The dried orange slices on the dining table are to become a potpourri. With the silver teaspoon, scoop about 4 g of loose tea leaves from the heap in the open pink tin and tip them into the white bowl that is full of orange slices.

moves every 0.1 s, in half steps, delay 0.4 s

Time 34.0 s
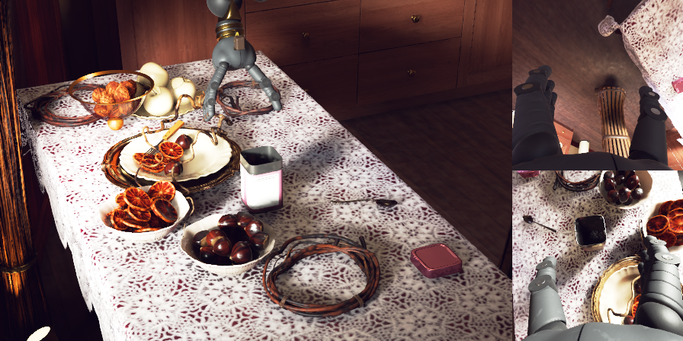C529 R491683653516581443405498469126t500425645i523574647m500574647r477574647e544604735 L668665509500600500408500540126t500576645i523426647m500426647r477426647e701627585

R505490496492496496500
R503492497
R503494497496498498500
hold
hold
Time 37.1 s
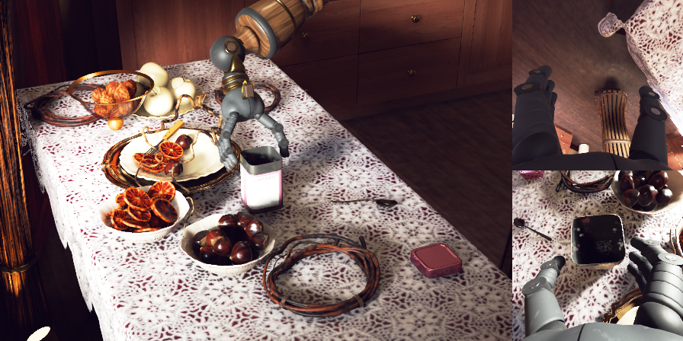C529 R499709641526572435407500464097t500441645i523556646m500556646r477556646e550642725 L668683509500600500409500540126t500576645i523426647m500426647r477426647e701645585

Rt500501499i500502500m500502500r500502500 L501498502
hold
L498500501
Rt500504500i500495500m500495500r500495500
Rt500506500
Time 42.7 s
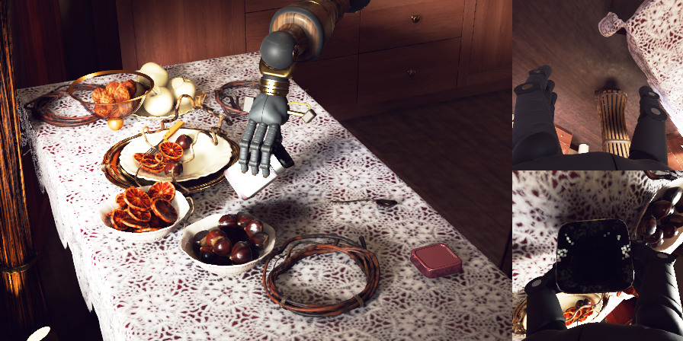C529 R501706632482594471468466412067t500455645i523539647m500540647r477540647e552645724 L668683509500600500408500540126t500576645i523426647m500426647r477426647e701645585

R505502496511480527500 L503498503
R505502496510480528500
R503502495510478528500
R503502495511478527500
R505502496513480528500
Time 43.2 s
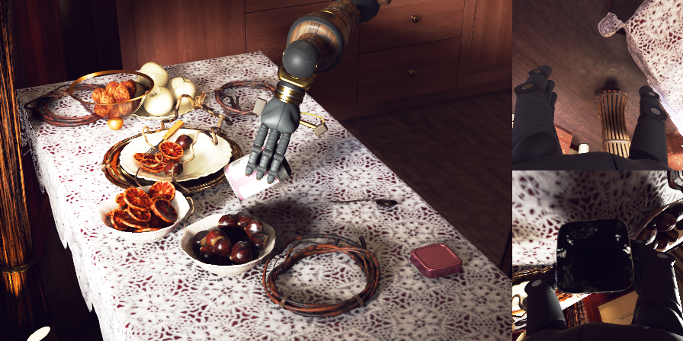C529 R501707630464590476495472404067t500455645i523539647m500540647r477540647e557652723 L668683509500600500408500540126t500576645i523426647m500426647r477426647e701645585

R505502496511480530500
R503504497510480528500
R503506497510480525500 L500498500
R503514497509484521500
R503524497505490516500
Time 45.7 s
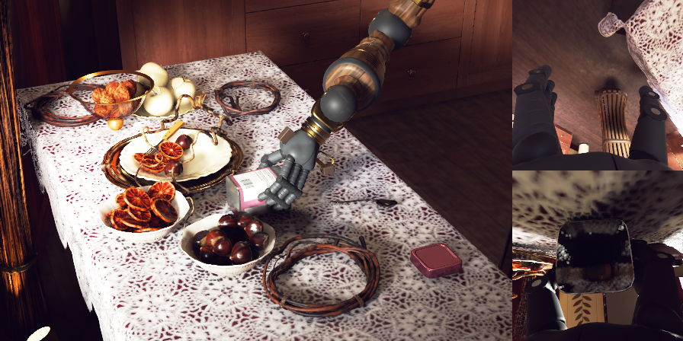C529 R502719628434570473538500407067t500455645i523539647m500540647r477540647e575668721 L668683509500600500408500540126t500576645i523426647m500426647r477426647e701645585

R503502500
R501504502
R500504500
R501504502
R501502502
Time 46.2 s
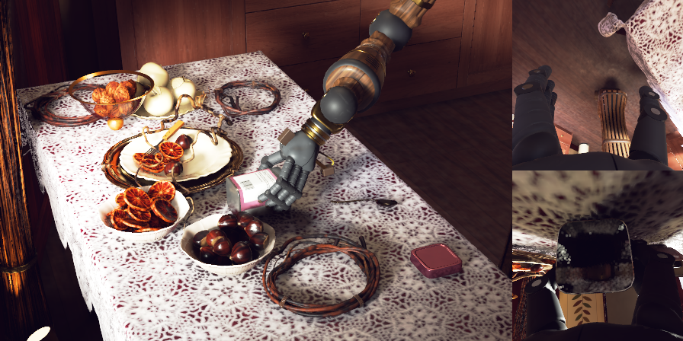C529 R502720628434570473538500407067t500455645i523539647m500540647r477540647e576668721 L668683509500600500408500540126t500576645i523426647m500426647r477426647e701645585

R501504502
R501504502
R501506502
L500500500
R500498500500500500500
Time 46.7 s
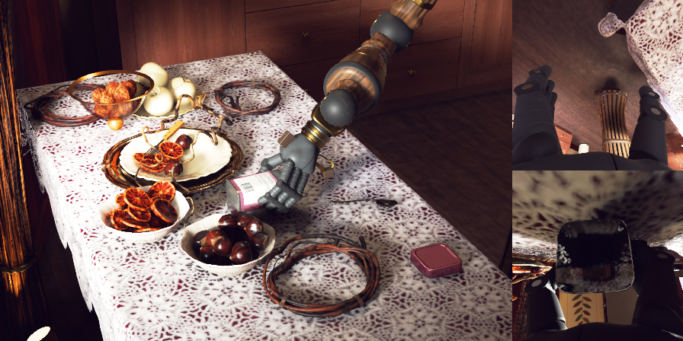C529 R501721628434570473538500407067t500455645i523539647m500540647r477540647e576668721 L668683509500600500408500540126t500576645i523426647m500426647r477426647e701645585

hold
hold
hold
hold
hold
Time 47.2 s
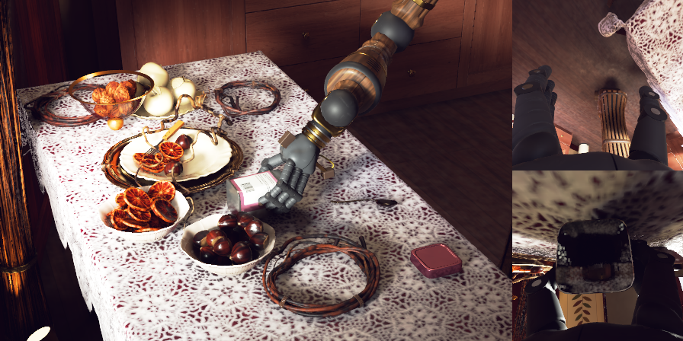C529 R502721628433569473538500407067t500455645i523539647m500540647r477540647e577669721 L668683509500600500408500540126t500576645i523426647m500426647r477426647e701645585

hold
hold
R501500502t500522497i500491499m500486498r500491499
Rt500513502i500503502m500496502r500503502
R500500500t500494505i500535499m500509503r500534499
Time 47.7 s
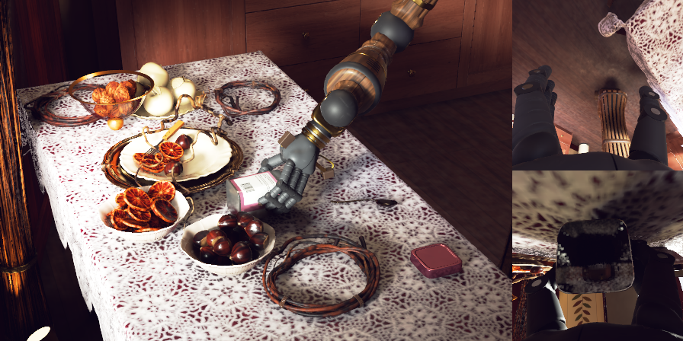C529 R501721628433569473538500407067t500455645i523539647m500540647r477540647e577669721 L668683509500600500408500540126t500576645i523426647m500426647r477426647e701645585

Rt500475502i500552489m500526501r500551489
Rt500470498i500551482m500529498r500551482
Rt500476496i500525488r500525488
Rt500488497i500512492r500512491
R501498502t500494498i500507495m500504499r500507494
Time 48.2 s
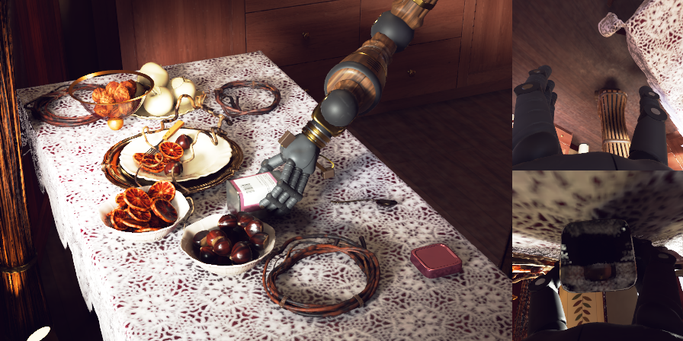C529 R502721628433569473538500407075t500454648i523559649m500547649r477560649e577669721 L668683509500600500408500540126t500576645i523426647m500426647r477426647e701645585

R502498499t500496499i500506495
R503494497t500506499i500504497m500492500
R506482501t500511499m500488500
R511464507m500489500
R519442511t500509499m500489499
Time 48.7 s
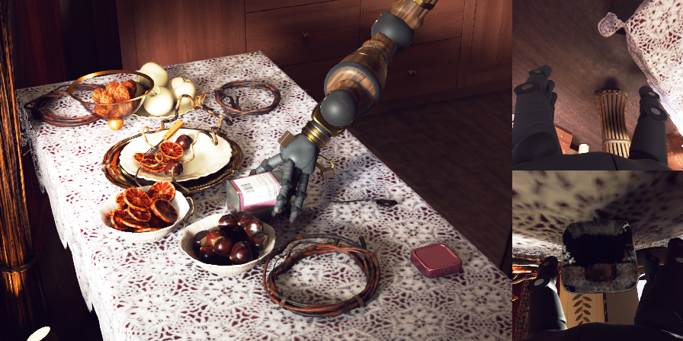C529 R501721628433569473538500407126t500426646i523600631m500574647r477600631e577669721 L668683509500600500408500540126t500576645i523426647m500426647r477426647e701645585

R524434514500502497500t500507500m500489500
R527442514500506490500t500507500m500489500 L498498501
R533466515499512480500t500507500m500488500
R540500514499520467500t500507500m500488496
R546526512500526456500t500508500m500488491
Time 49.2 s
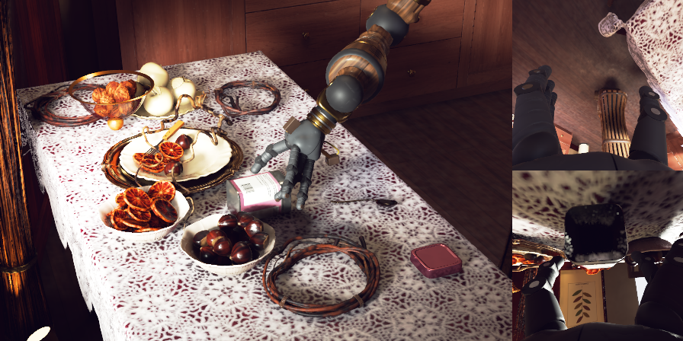C529 R505712629434569472538500407101t500438645i523603629m500558647r477602629e574666725 L668683509500600500408500540126t500576645i523426647m500426647r477426647e701645585

R553542511503530449500t500508500m500487485
R562546509503530443500t500509498m500489488
R571540505502530442500t500509495m500490493
R574532502503528443500t500510491m500490497
R575526501506524447500t500510488m500488499
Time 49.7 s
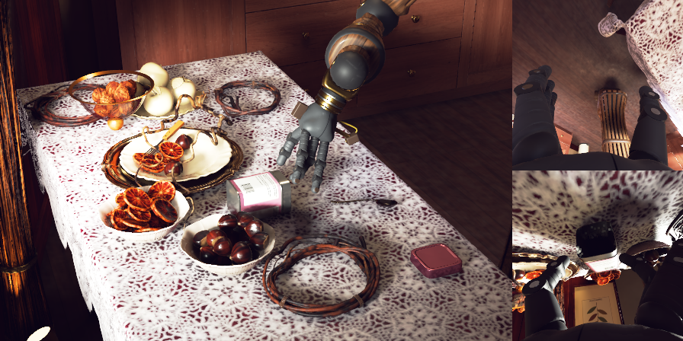C529 R516710633452586482520491403072t500448645i523603629m500538640r477602629e568661727 L668683509500600500408500540126t500576645i523426647m500426647r477426647e701645585

R566522498506518454500t500512488m500495500
R550526498505512465500t500510492m500495500
R530526499504508479500t500508496m500497500
R513522500501504492500t500506499
R503516500t500505500
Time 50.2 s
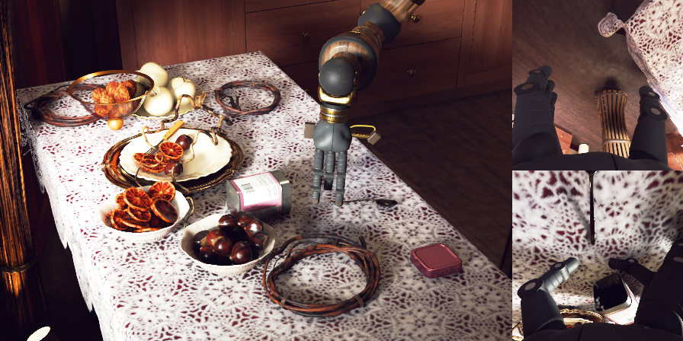C529 R536720634497600492490492401040t500464635i523603629m500521630r477602629e569664719 L668683509500600500408500540126t500576645i523426647m500426647r477426647e701645585

Rt500507500
Rt500505500
Rt500505500
R500498503t500499500m500499500 L501498502
Rt500502499i500499501m500494498r500498502
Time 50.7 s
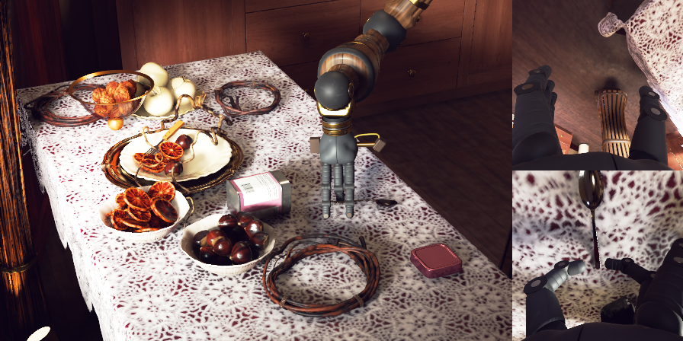C529 R542726634510599494483495401025t500474629i523603629m500518630r477602629e571666716 L668683509500600500408500540126t500576645i523426647m500426647r477426647e701645585

Rt500500499i500500499m500499500r500501500 L497500500
R496502501t500504499i500499501m500496498r500498502
Rt500502500i500501499m500503501r500501499
Rt500502501i500503497
R500498500i500502498 L501498502
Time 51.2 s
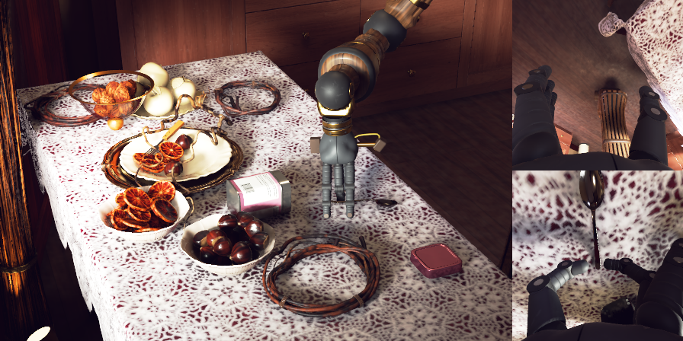C529 R542726634509599493484495401018t500479629i523602630m500515630r477602630e571666716 L668683509500600500408500540126t500576645i523426647m500426647r477426647e702645585

R502498499i500502498 L503498500
R502500499i500503497 L503500500
R500504500i500503497
R500508500
R500510500
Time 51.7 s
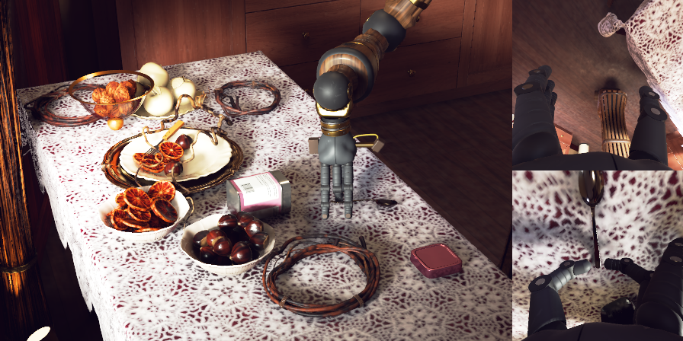C529 R542726634509599494484495401018t500481629i523601631m500517630r477601631e571666716 L668683509500600500408500540126t500576645i523426647m500426647r477426647e701645585

R500508500
R501508502
R501506502
R500506500
R500504500
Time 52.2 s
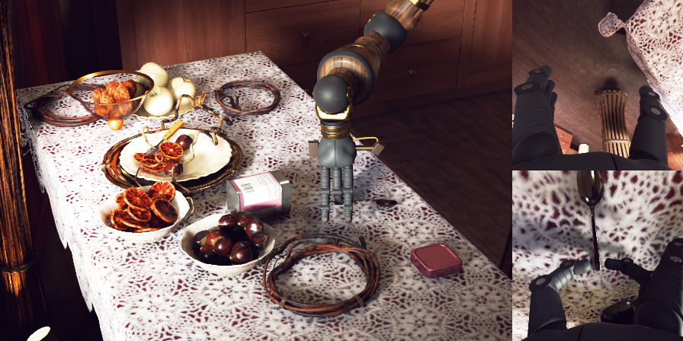C529 R542728634509599494484495401018t500481629i523600631m500517630r477601631e572667715 L668683509500600500408500540126t500576645i523426647m500426647r477426647e701645585

R500504500
R500504500
R500502500
R500502500
R501502502
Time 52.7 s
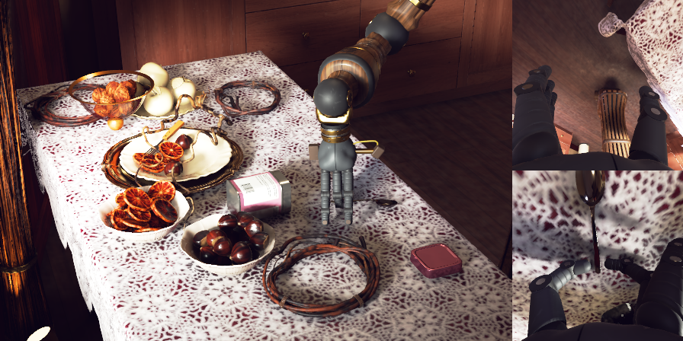C529 R542730634509599494484495401018t500481629i523600631m500517630r477601631e573668715 L668683509500600500408500540126t500576645i523426647m500426647r477426647e701645585

R501502502
R500504500
R500504500
R500500500
hold
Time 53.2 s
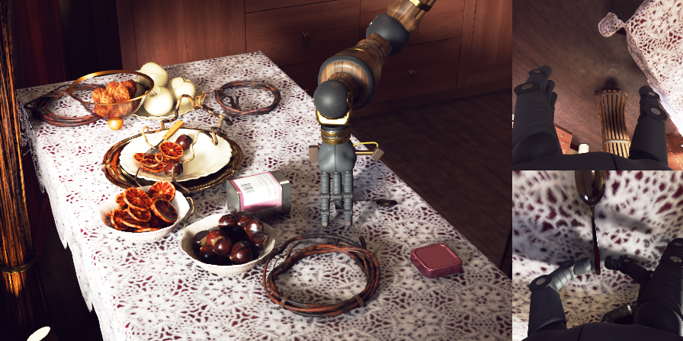C529 R542731634509599494484495401018t500481629i523600631m500517630r477601631e573668715 L668683509500600500408500540126t500576645i523426647m500426647r477426647e701645585

hold
hold
R500500500t500498501
hold
Rt500499501i500502498m500499500r500502498
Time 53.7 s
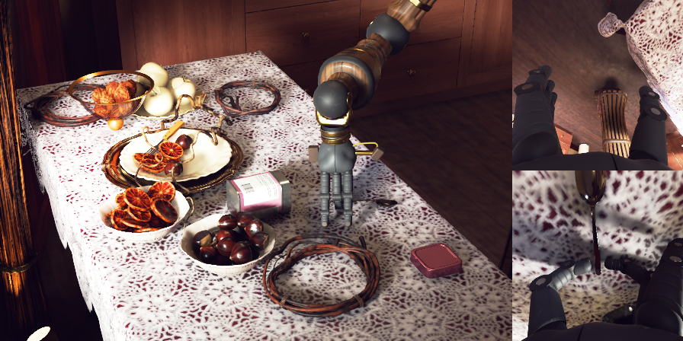C529 R542731634509599494483495401017t500482629i523600631m500517630r477601631e573668715 L668683509500600500409500540126t500576645i523426647m500426647r477426647e701645585

Rt500504500m500495500
Rt500505500
Rm500495500
Rt500504500m500495500
Rt500503500m500495500
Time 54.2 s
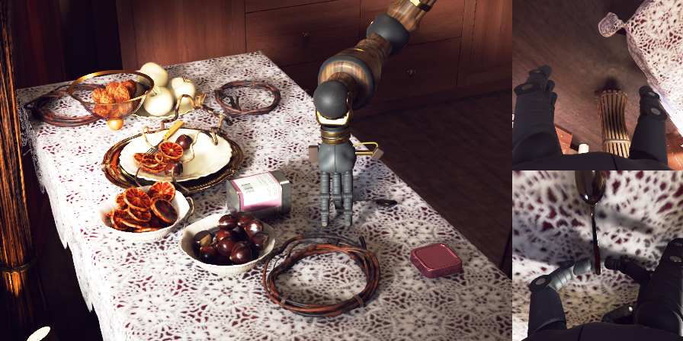C529 R542731634509599494484495401016t500482629i523600632m500516630r477600631e573668715 L668683509500600500408500540126t500576645i523426647m500426647r477426647e701645585

Rt500503500m500495500
Rt500504500m500495500
Rt500504500m500498500
Rt500501499m500497498r500502498
Rt500503498i500499501m500493496r500499501
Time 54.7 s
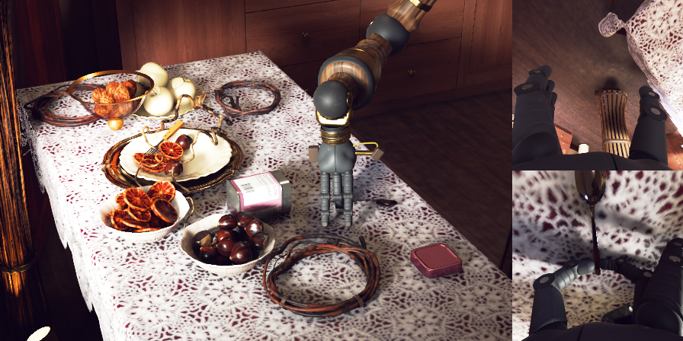C529 R542731634509599494484495401004t500487629i523600632m500509631r477600631e573668715 L668683509500600500408500540126t500576645i523426647m500426647r477426647e702645585

Ri500496503r500496503
Ri500495504r500495504
Ri500495504r500495504
Ri500494504r500494505
hold
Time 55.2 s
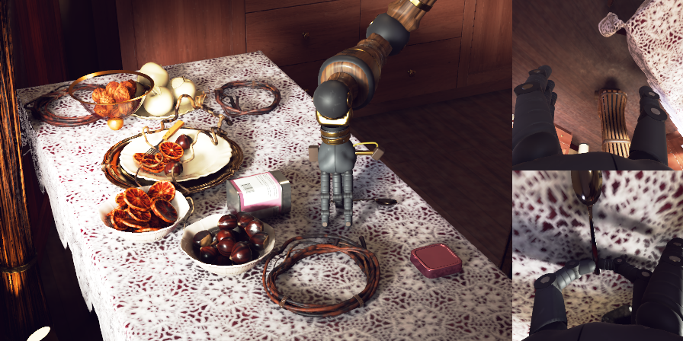C529 R542731634509599494484495401002t500488629i523598633m500507631r477598633e573668715 L668683509500600500408500540126t500576645i523426647m500426647r477426647e702645585

hold
Ri500496502
Ri500495503
R501500504502502499500
R501502504i500495503
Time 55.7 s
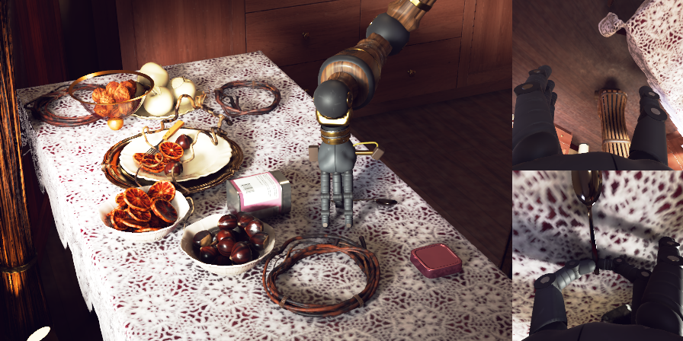C529 R542731634509599493484495401002t500488629i523590639m500507631r477596635e573668715 L668683509500600500408500540126t500576645i523426647m500426647r477426647e702645585

hold
hold
R500502503
hold
hold
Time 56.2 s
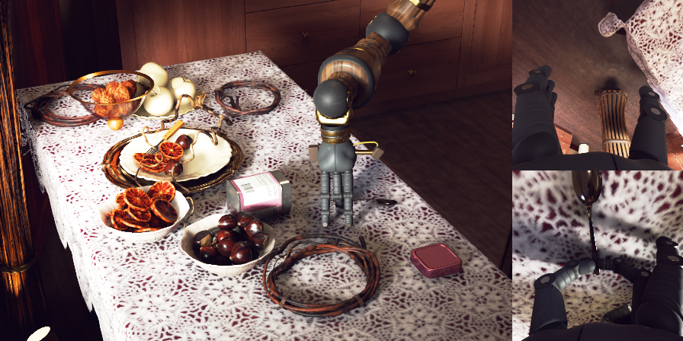C529 R542731634509599493483494402001t500487629i523588640m500507631r477595636e573668715 L668683509500600500408500540126t500576645i523426647m500426647r477426647e701645585

hold
R500502503 L500498503
hold
hold
hold
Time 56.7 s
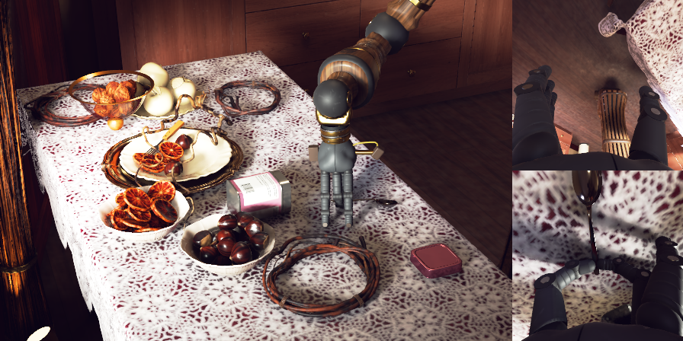C529 R542731634509599492483494402001t500487630i523587641m500507631r477594636e573667715 L668683509500600500408500540126t500576645i523426647m500426647r477426647e702645585

hold
hold
hold
hold
hold
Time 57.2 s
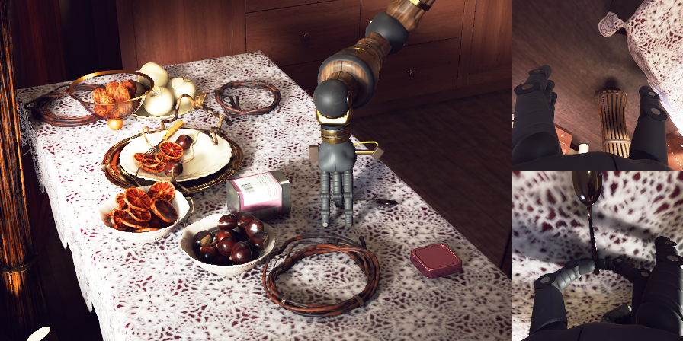C529 R542730634510599492483494402001t500487630i523587641m500507631r477594637e573667715 L668683509500600500408500540126t500576645i523426647m500426647r477426647e702645586

hold
hold
hold
hold
hold
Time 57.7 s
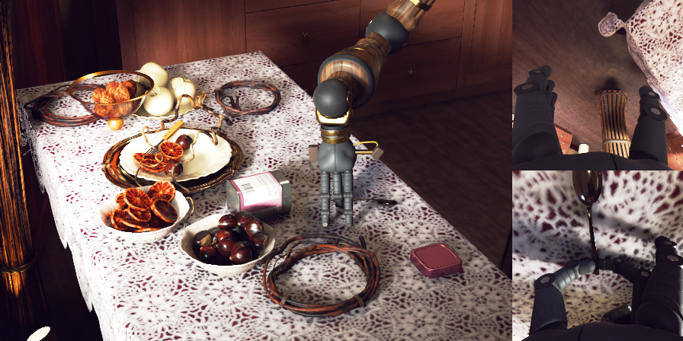C529 R542730634510599492483494402001t500487630i523587641m500507631r477594637e573667715 L668683509500600500408500540126t500576645i523426647m500426647r477426647e701645585

hold
hold
hold
hold
hold
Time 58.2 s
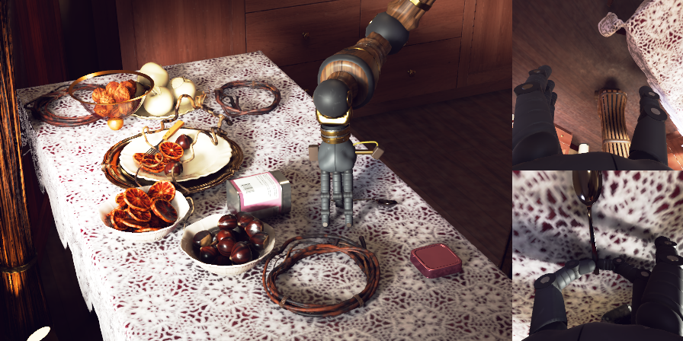C529 R542730634510599492483494402001t500487630i523587641m500507631r477594637e573667715 L668683509500600500408500540126t500576645i523426647m500426647r477426647e701645585

hold
hold
hold
hold
hold
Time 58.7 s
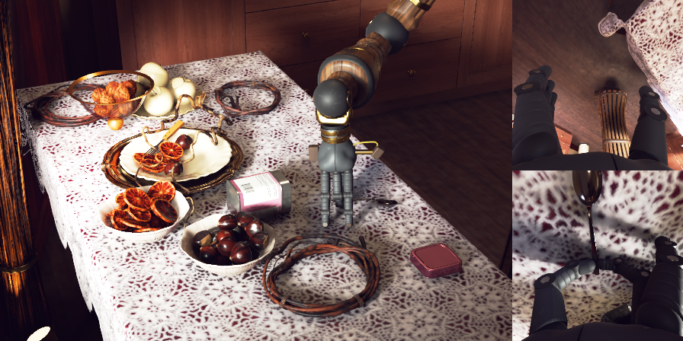C529 R542730634510599492483494402001t500487630i523587641m500507631r477594637e573667715 L668683509500600500408500540126t500576645i523426647m500426647r477426647e701645585

hold
hold
L500498500
hold
R500502503 L500498500
